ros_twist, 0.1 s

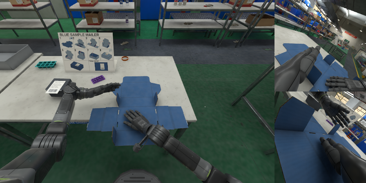R 379 11 762, 19 14 -97, 77 60 23, 32, tips 56 104 74, 27 145 94, 4 157 98, -17 147 95, -40 123 85. L 506 153 889, -48 -82 -31, -84 53 -11, 30, tips 55 -104 74, 27 -143 97, 4 -153 102, -18 -145 98, -40 -124 84. Base. Head 0 46. Camera 84 1 1405, 68 0 -74, 0 -100 0

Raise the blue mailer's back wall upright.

right_twist: {linear: {x: 0.004, y: -0.003, z: -0.002}, angular: {x: 0.00, y: 0.00, z: 0.00}}
right_gripper: {position: 0.017}
right_thumb: {thumb_x: 0.000, thumb_y: 0.000, thumb_z: 0.000}
right_index: {index_x: 0.001, index_y: -0.001, index_z: 0.009}
right_middle: {middle_x: 0.002, middle_y: -0.016, middle_z: 0.004}
right_ring: {ring_x: 0.000, ring_y: 0.000, ring_z: 0.000}
right_little: {little_x: 0.000, little_y: 0.000, little_z: 0.000}
left_twist: {linear: {x: -0.006, y: -0.160, z: -0.099}, angular: {x: -0.06, y: 0.07, z: -0.04}}
left_gripper: {position: 0.029}
left_thumb: {thumb_x: 0.000, thumb_y: 0.000, thumb_z: 0.000}
left_index: {index_x: 0.000, index_y: 0.000, index_z: 0.000}
left_middle: {middle_x: 0.000, middle_y: 0.000, middle_z: 0.000}
left_ring: {ring_x: 0.000, ring_y: 0.000, ring_z: 0.000}
left_little: {little_x: 0.000, little_y: 0.000, little_z: 0.000}
cmd_vel: {linear: {x: 0.000, y: 0.000}, angular: {z: 0.00}}
head: {pan: 0.00, tilt: 0.00}
